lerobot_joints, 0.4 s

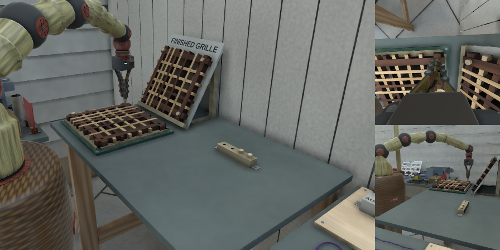R joints -62 64 8 38 0 69 -49, 421 741 942, 0 0 -100, 93 37 0, 0. Torso joints 274. Base. Camera 277 -703 1386, 28 88 -39, 96 -29 2
{"j1.pos": -62.2, "j2.pos": 63.8, "j3.pos": 8.4, "j4.pos": 38.3, "j5.pos": -0.1, "j6.pos": 68.9, "j7.pos": -49.2, "grip.pos": 0, "t1.pos": 273.6, "forward.pos": 0.0, "left.pos": 0.0, "turn_left.pos": 0.0}

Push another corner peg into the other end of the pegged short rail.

{"j1.pos": -62.2, "j2.pos": 65.2, "j3.pos": 8.4, "j4.pos": 37.6, "j5.pos": -0.1, "j6.pos": 68.3, "j7.pos": -49.2, "grip.pos": 0, "t1.pos": 273.5, "forward.pos": 0.0, "left.pos": -0.1, "turn_left.pos": 0.0}
